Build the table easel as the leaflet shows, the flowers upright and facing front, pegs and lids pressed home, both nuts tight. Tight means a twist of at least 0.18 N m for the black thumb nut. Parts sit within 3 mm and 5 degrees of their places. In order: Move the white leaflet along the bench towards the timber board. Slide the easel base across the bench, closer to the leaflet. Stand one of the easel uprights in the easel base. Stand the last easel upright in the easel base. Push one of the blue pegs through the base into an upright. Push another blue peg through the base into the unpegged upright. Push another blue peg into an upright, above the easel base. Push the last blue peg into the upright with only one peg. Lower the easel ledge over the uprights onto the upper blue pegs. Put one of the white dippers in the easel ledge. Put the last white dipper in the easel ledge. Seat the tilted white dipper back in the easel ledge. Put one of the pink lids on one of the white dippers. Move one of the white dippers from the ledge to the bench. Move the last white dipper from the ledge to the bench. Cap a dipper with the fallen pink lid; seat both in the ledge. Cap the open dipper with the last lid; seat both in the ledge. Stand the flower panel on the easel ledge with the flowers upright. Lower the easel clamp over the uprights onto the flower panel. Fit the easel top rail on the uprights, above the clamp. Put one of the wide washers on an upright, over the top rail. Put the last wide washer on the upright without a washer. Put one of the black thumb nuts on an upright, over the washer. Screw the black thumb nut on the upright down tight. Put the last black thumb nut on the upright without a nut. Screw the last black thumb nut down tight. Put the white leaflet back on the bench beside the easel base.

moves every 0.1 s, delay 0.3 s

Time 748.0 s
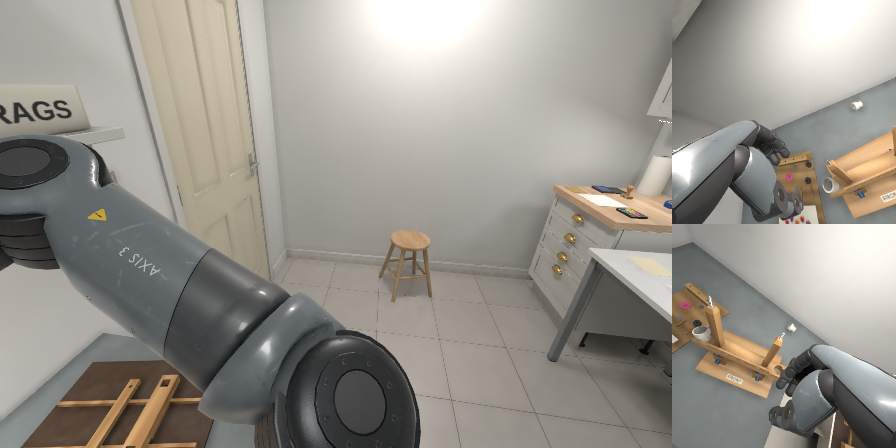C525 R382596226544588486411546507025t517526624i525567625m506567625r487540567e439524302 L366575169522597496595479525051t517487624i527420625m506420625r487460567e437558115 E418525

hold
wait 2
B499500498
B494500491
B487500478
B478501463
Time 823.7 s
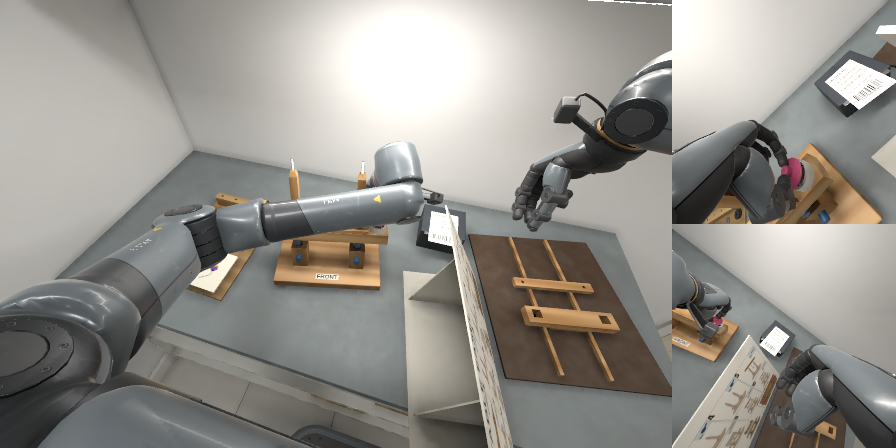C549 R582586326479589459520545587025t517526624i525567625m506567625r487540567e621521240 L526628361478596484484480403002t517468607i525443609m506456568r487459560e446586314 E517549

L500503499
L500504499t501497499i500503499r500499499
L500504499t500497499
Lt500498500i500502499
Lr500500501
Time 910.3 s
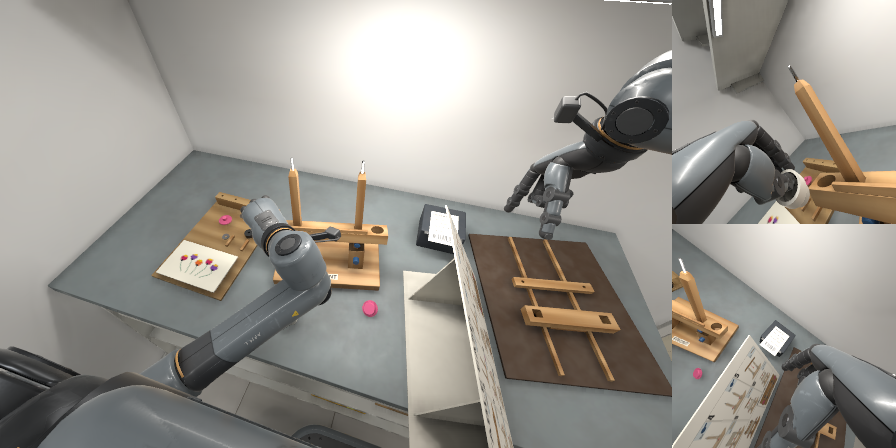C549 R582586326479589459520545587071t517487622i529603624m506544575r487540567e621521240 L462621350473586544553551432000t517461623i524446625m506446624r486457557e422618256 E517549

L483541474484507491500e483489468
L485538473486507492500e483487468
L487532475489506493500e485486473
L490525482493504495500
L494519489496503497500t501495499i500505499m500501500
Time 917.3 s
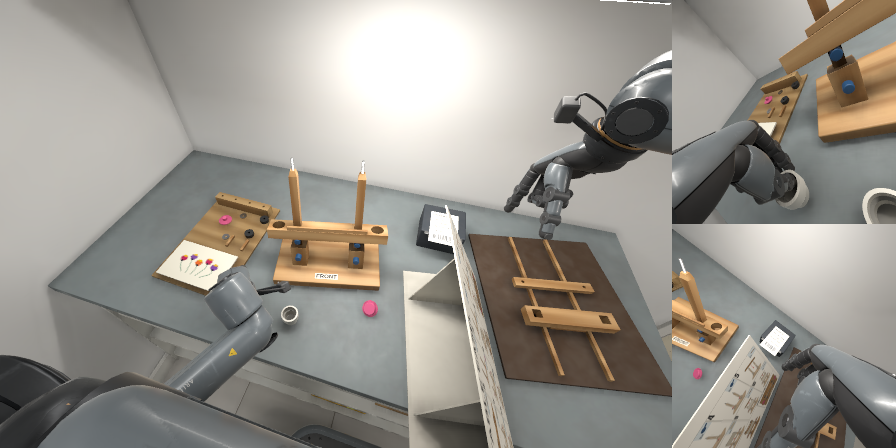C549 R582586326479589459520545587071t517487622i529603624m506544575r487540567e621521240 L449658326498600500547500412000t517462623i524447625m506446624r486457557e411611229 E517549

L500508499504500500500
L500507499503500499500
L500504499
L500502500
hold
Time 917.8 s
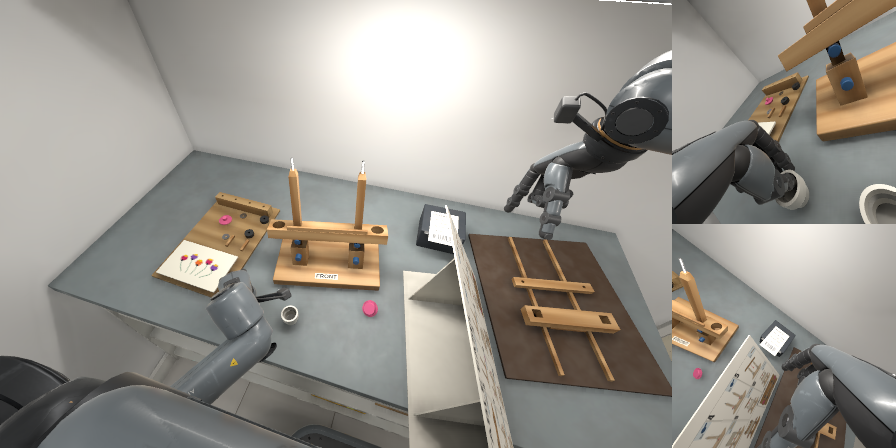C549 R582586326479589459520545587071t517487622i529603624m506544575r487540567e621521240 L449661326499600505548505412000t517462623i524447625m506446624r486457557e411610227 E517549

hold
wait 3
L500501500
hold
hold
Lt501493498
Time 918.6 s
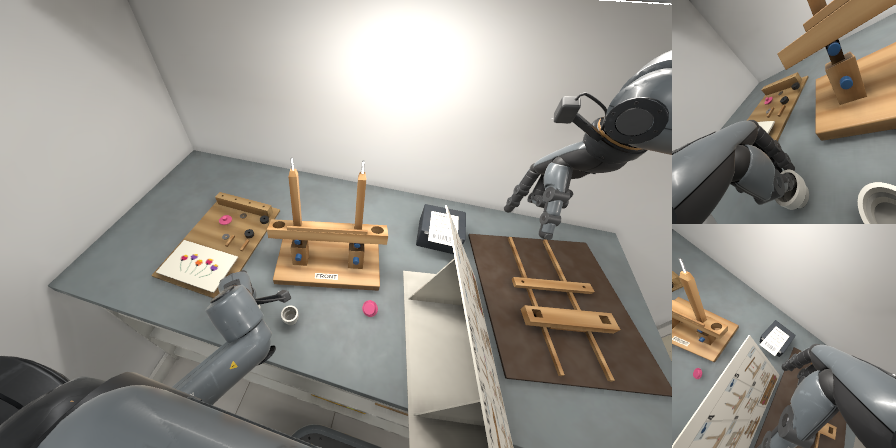C549 R582586326479589459520545587071t517487622i529603624m506544575r487540567e621521240 L449662326499600506548506412000t517462623i524447625m506446624r486457557e411610226 E517549

Lt501492498i500506498
Lt501491497i499507497
Lm500503498
hold
Lt501494498i500506498m500502499
Lt501495499m500501500
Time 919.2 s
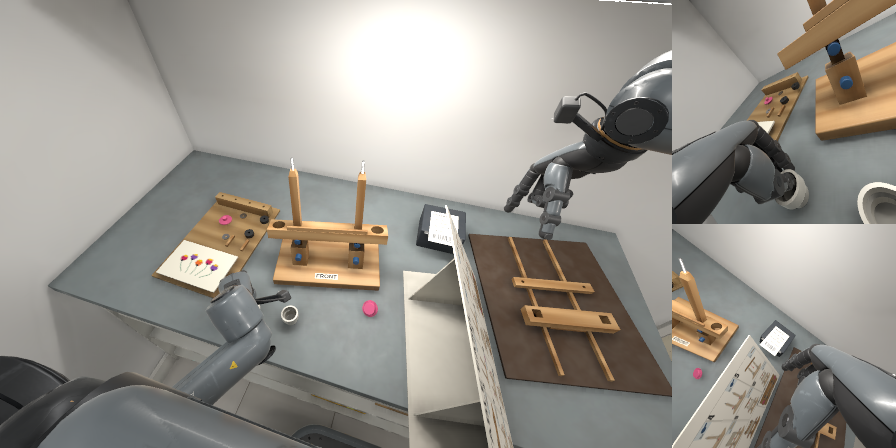C549 R582586326479589459520545587071t517487622i529603624m506544575r487540567e621521240 L449662326499600506548506412000t517461623i524446625m506446624r486457557e411610226 E517549

hold
Lt501494498
Lt502493498i500507498m500502499
Lt502492497m500503498
Li499508497
Lm500503499
Lt501493498i500506497m500502499
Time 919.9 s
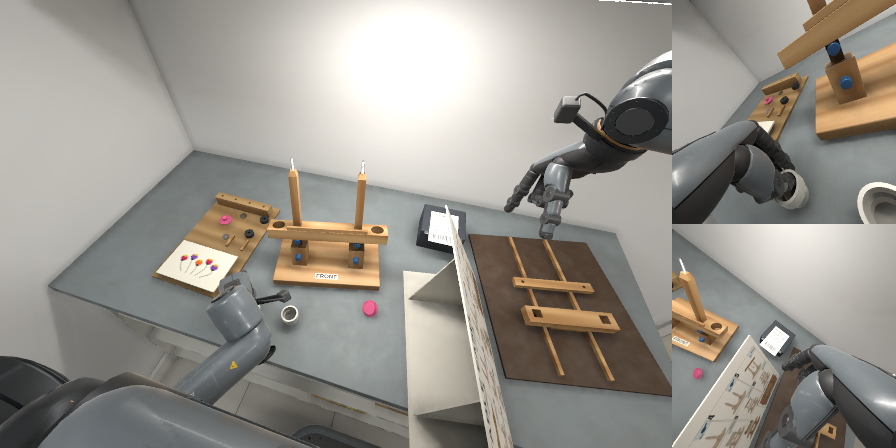C549 R582586326479589459520545587071t517487622i529603624m506544575r487540567e621521240 L449662326499600506548506412000t517461623i524446625m506446624r486457557e411610226 E517549

Lt501495499i500505498m500501500
Lt501494498i500506498
L500501500t501495498
Lt501494498
Lt501493498m500502499
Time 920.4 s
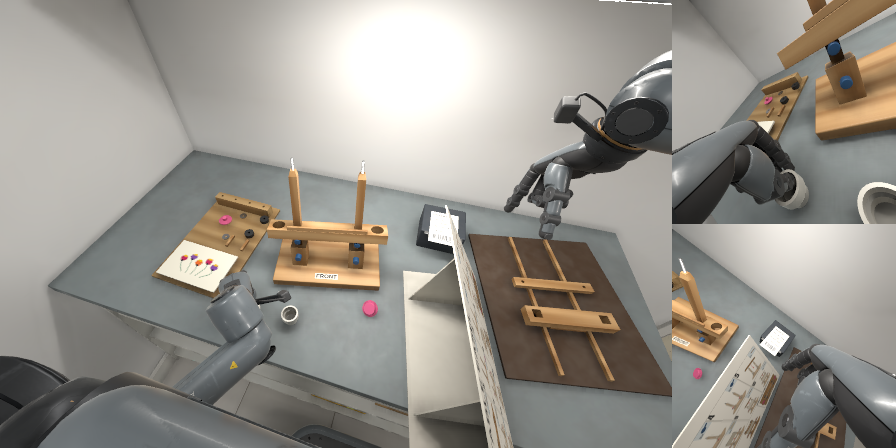C549 R582586326479589459520545587071t517487622i529603624m506544575r487540567e621521240 L449662326499600506548506412000t517462623i524446625m506446624r486457557e411610226 E517549

Lt502491498i499507498m500503499
hold
Li499508497
hold
hold
hold
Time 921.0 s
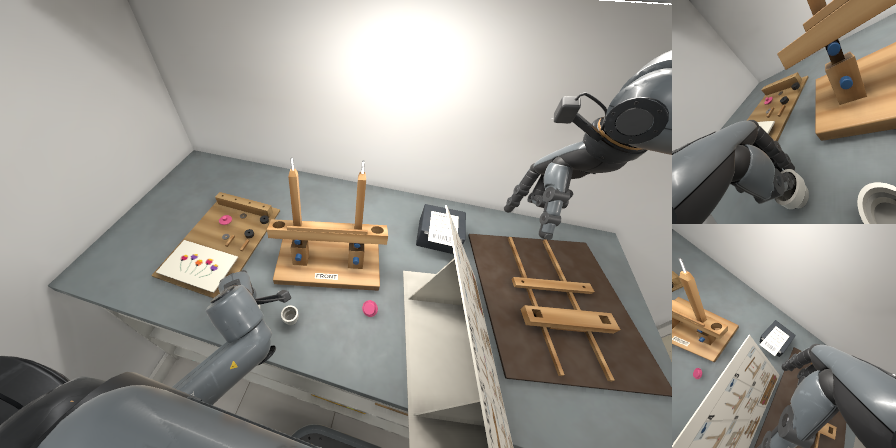C549 R582586326479589459520545587071t517487622i529603624m506544575r487540567e621521240 L449662326499600506548506412000t517461623i524446626m506446624r486457557e411610226 E517549

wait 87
Lt502493498i500506498m500502499
Lt501497499i500502499m500501500
Lt500501500i500499500m500499500
Li500499500m500499500
Lt500502500i500499500m500498500
Lt500503500i500498500m500497500
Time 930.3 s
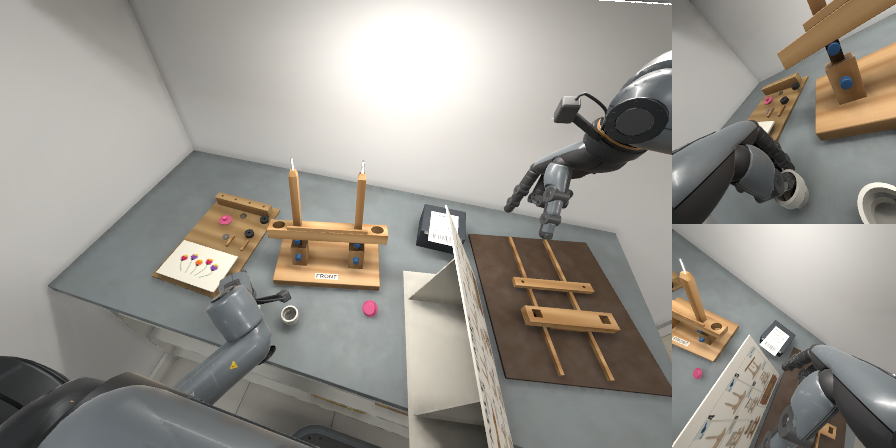C549 R582586326479589459520545587071t517487622i529603624m506544575r487540567e621521240 L449662326499600506548506412000t517461623i524446625m506446624r486457557e411610226 E517549

Lt500506500i501494499m500495500r500500501
Lt500508500i501493499m500495500r500501505
hold
Lt500501500i500498500r500501505
Lm500499500r500501505
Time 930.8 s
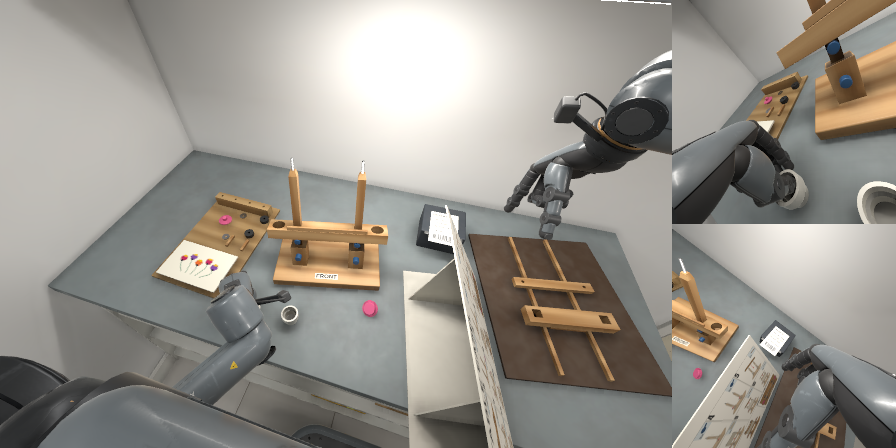C549 R582586326479589459520545587071t517487622i529603624m506544575r487540567e621521240 L449662326499600506548505412008t517466623i525442625m506441624r486457557e411610226 E517549

hold
Lr500501503
hold
hold
hold
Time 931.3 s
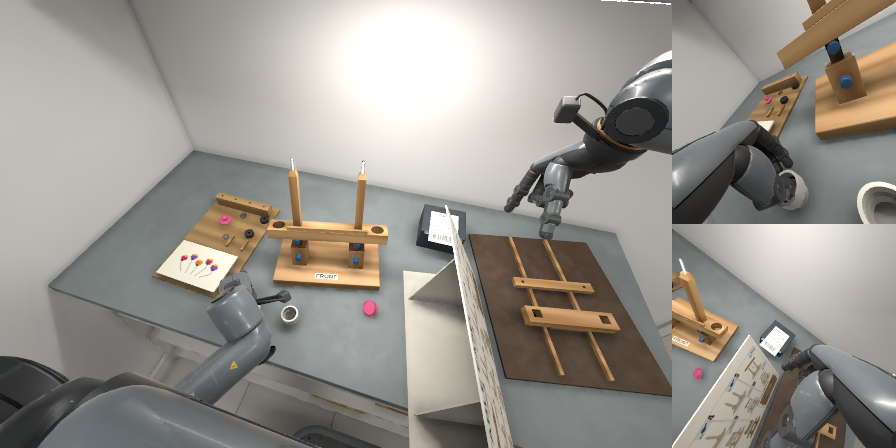C549 R582586326479589459520545587071t517487622i529603624m506544575r487540567e621521240 L449662326499600506548505412014t517469623i525438625m506438624r487459566e411610226 E517549

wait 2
L500499500
L500498500
L499495500
L499492499
L500488499
L500485500
L500483500
L500483500e496499503
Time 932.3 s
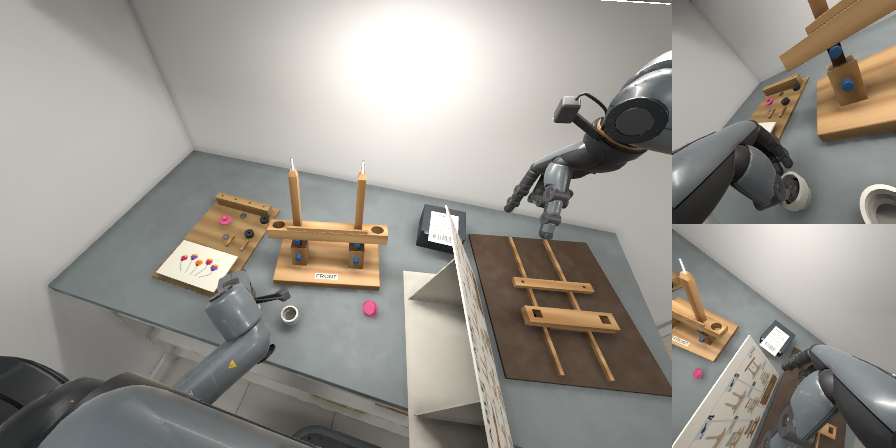C549 R582586326479589459520545587071t517487622i529603624m506544575r487540567e621521240 L449660326499600506548505412014t517469623i525438625m506438624r487460566e411610226 E517549

L500487500
L500492500
hold
hold
hold
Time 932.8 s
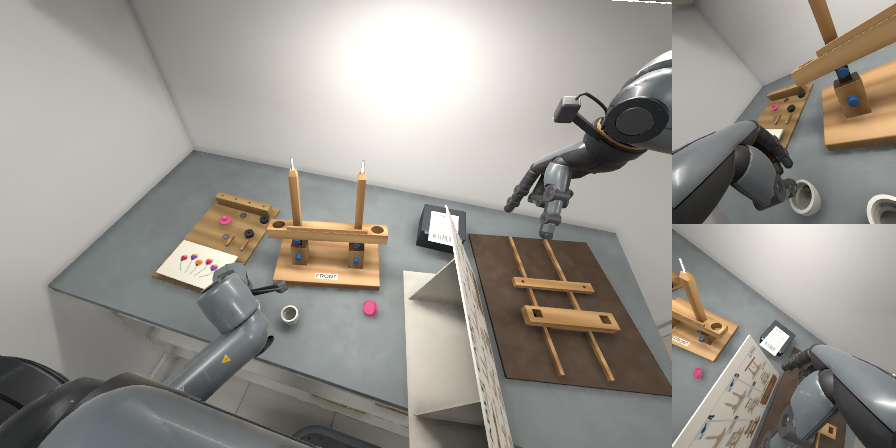C549 R582586326479589459520545587071t517487622i529603624m506544575r487540567e621521240 L449651326499600506547506412014t517469623i525438625m506438624r487460566e409609227 E517549

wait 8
Li500499500
Lt500507502i501490502m500505496
Lt499523503i502475503m500516481
Lt500536500i503464500m500518464
Lt500536497i503468497m500511460
Lm500502472
Lm500499487
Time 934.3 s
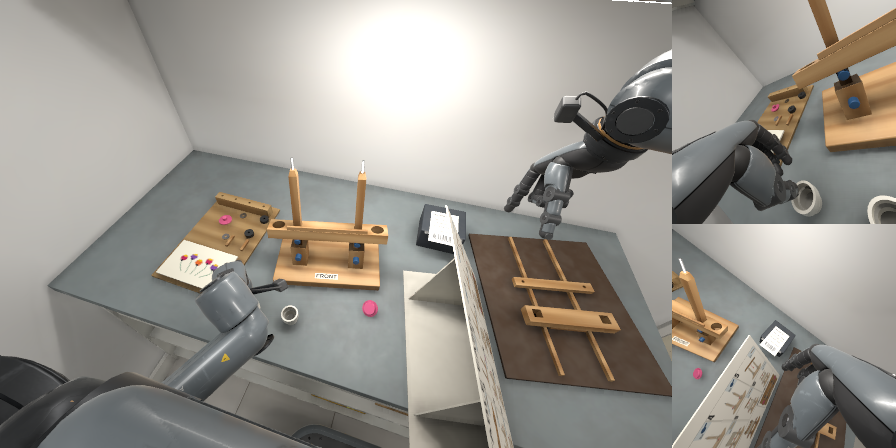C549 R582586326479589459520545587071t517487622i529603624m506544575r487540567e621521240 L449651326499600506547505412024t516477625i526427627m506446618r487460566e409609227 E517549

hold
Lm500500498
hold
hold
hold
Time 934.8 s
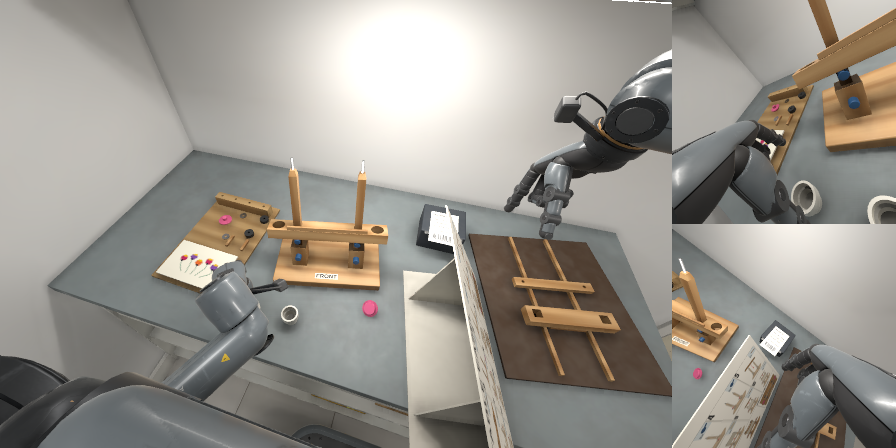C549 R582586326479589459520545587071t517487622i529603624m506544575r487540567e621521240 L449651326499600506547505412070t516512622i529395624m506456575r487460566e409609227 E517549

L506499501499502501500t501492502i500502501
L514499502498505501500t500487502i499507501
L527499503495510502500t500484501i499511501
L539499504493515503500t500488500i499512500
L548499504492518504500t500490500i499511500
L553499503492521504500t500495500i499511500e514512541
L555498502492522504500t500493500i500503500e516510541
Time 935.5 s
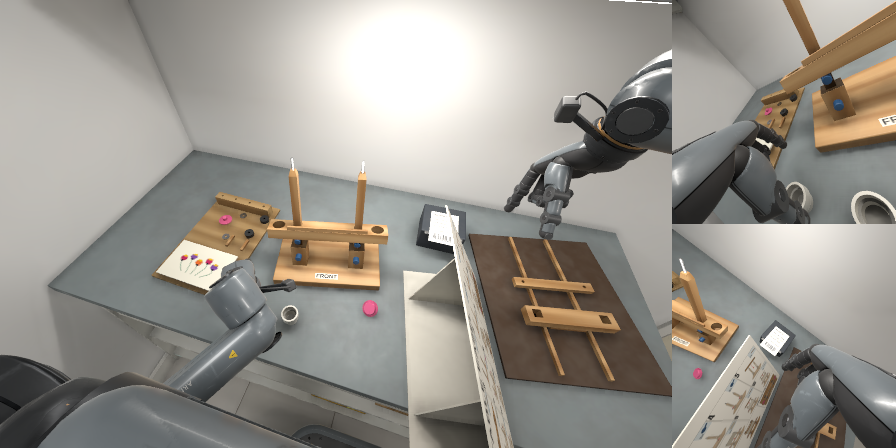C549 R582586326479589459520545587071t517487622i529603624m506544575r487540567e621521240 L456651326498600502540503408054t517500624i528403625m506456575r487460566e411611232 E517549

L552499500493522504500t500491499i500504500m500500498r500500499e519508537
L550499497494523503500t500499500m500499500r500500501
L546498494495523503500t500501500i500504500m500500499r500500501
L542498492496523502500t500504500i500501500m500500501
L538498491497523502500t500502500
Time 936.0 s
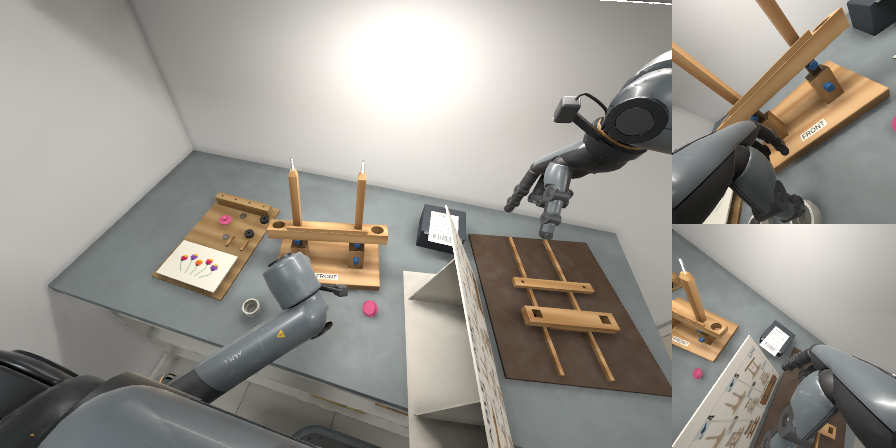C549 R582586326479589459520545587071t517487622i529603624m506544575r487540567e621521240 L484650327488599491502491400035t517488624i527415625m506456574r487460566e420618252 E517549

L533497491497524501500
L530496490497524500500
L525496490498524499500
L521497491498523498500
L517497491498523498500e495494514
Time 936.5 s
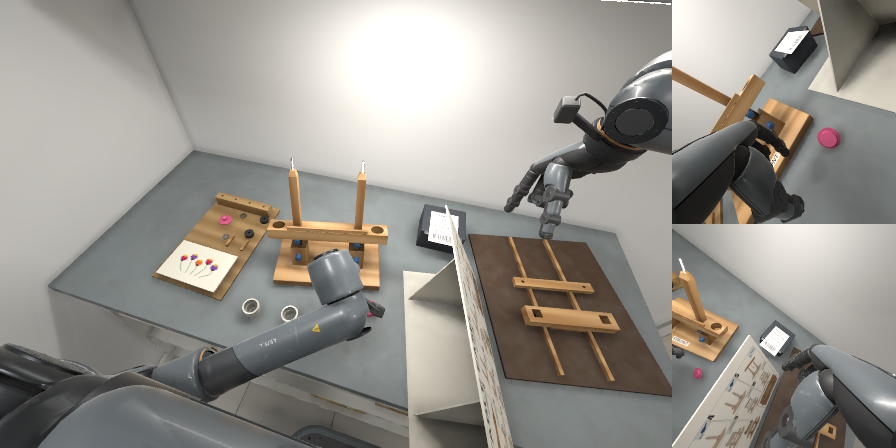C549 R582586326479589459520545587071t517487622i529603624m506544575r487540567e621521240 L505649322478597492459483410036t517489624i527418625m506456575r487460567e428619265 E517549

L514497493498524497500
L512498494497524497500
L510498496497523497500
L508499497497523496500
L506501499497523496500
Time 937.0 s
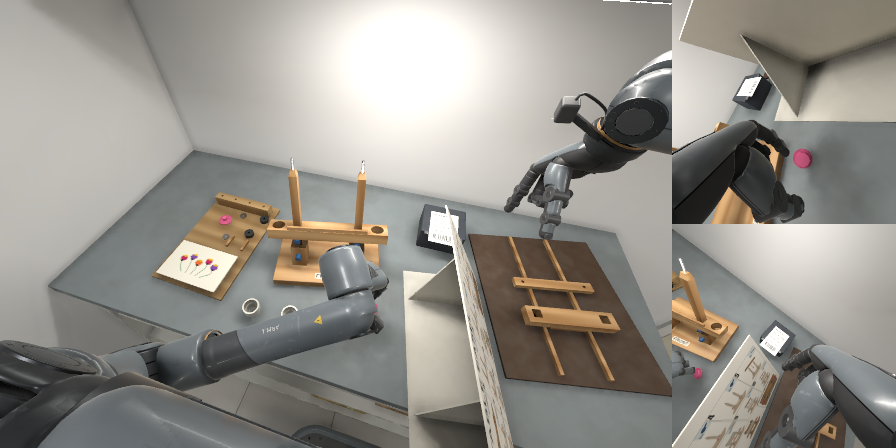C549 R582586326479589459520545587071t517487622i529603624m506544575r487540567e621521240 L517647317478598499423482439036t517489624i527418625m506456575r487460567e427616273 E517549

L505502501497523496500
L504503503496523496500
L503504504496523496500
L503505505496523495500
L503506506495523496500
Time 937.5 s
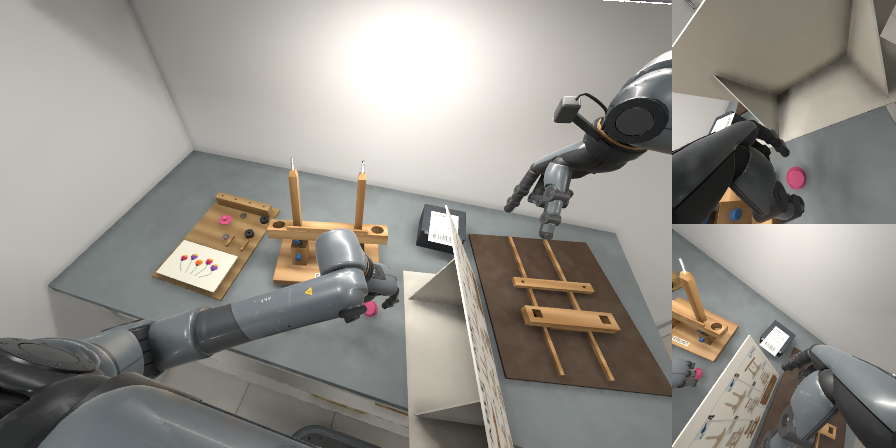C549 R582586326479589459520545587071t517487622i529603624m506544575r487540567e621521240 L522647316485599502403485479036t517489624i527418625m506456575r487460567e424612280 E517549

L503506508495523496500
L502507509496523496500
L502508509496523496500
L502508508496521497500
L502507507497517497500
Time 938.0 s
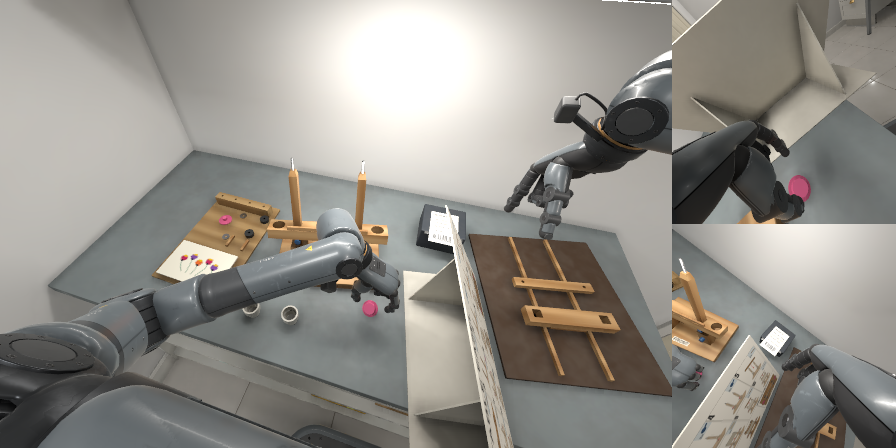C549 R582586326479589459520545587071t517487622i529603624m506544575r487540567e621521240 L524650319493600499403493524036t517489624i527418625m506456575r487460567e424606290 E517549

L501505505498512498500
L501502503499508499500
hold
hold
L499500500500500500500
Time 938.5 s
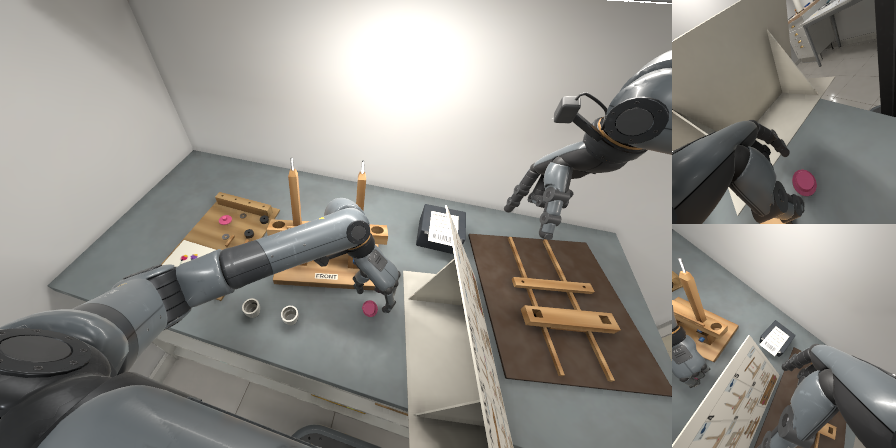C549 R582586325479589459520545587071t517487622i529603624m506544575r487540567e621521240 L525654323498600495417501556036t517489624i527418625m506456575r487460567e431602298 E517549

hold
hold
hold
hold
hold
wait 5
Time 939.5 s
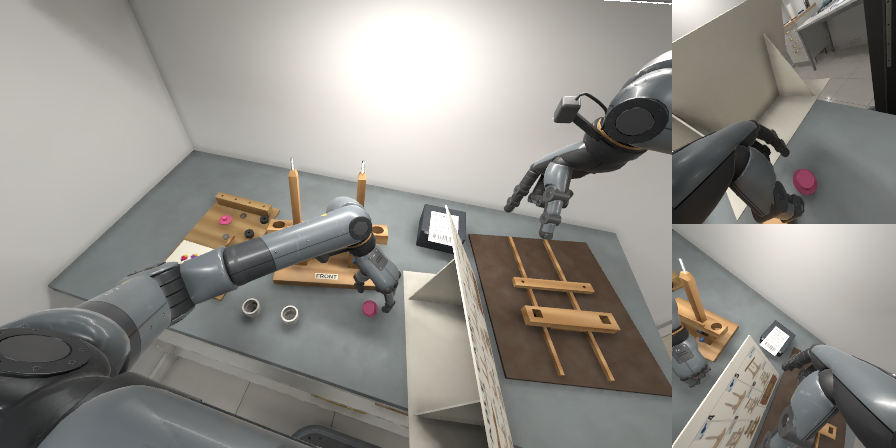C549 R582586326479589459520545587071t517487622i529603624m506544575r487540567e621521240 L525655323498600495419501559036t517489624i527418625m506456575r487460567e432602299 E517549

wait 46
L499503499
L499505499500499500500
L498509498500498500500
L498512498501497499500
L498513498501497499500
L498513498
L499511499500499500500
L500509499
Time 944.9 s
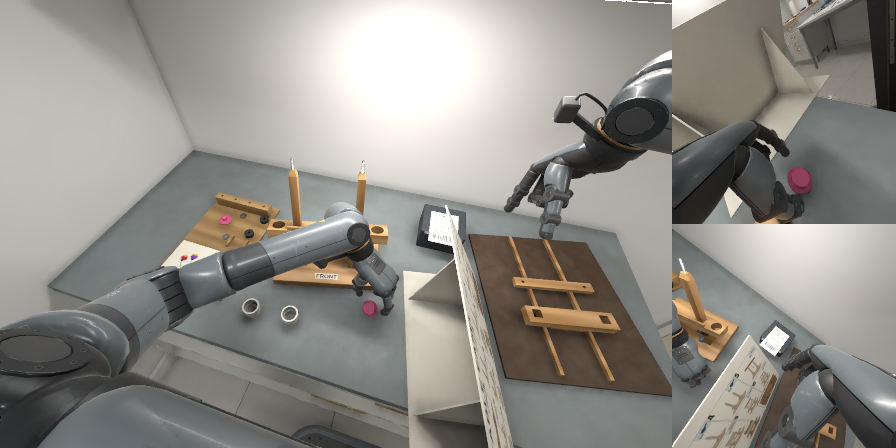C549 R582586326479589459520545587071t517487622i529603624m506544575r487540567e621521240 L524658323499600495418502557036t517489624i527418625m506456575r487460567e431603297 E517549

L500508500
L500506500
L500504500
L500502500
L500501500
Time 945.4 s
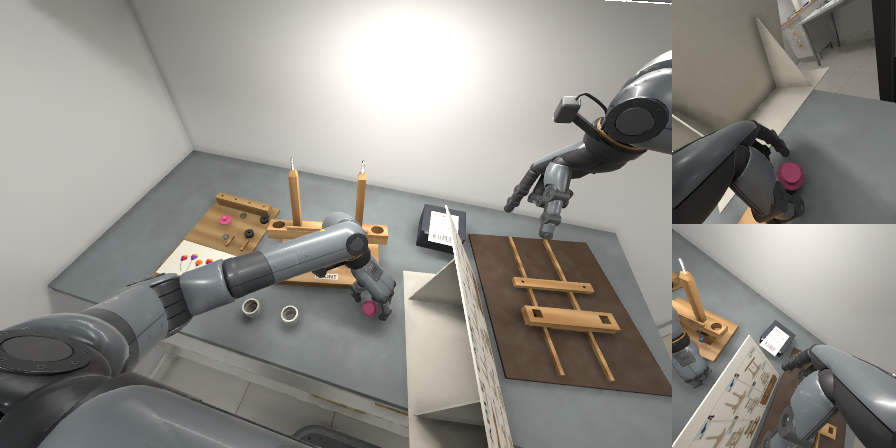C549 R582586326479589459520545587071t517487622i529603624m506544575r487540567e621521240 L524664322499600495417502555036t517489624i527418625m506456575r487460567e431605295 E517549

hold
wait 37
Lt500495500i500505500
hold
Li500505500
Lt500497500i500505500
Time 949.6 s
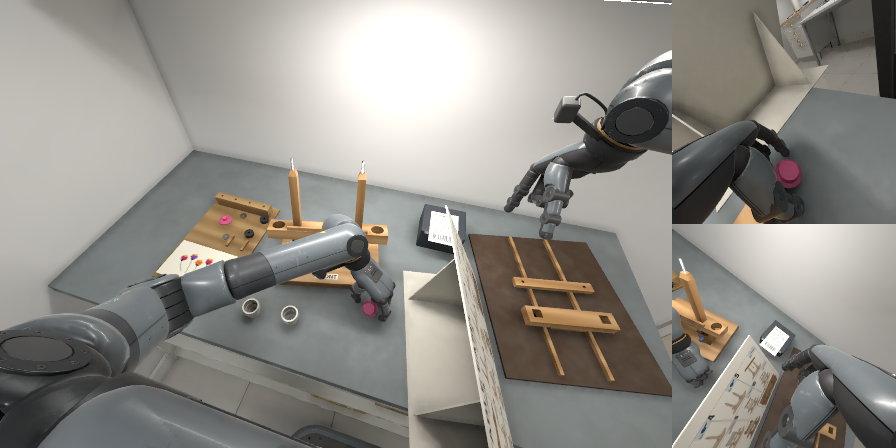C549 R582586326479589459520545587071t517487622i529603624m506544575r487540567e621521240 L524665322499600495417502555036t517489624i527418625m506456575r487460567e432605295 E517549

Lt500497500i500505500
Lt500497500i500506500
Lt500496500i500506500
Lt500496500i500506500
Lt500496500i499506500
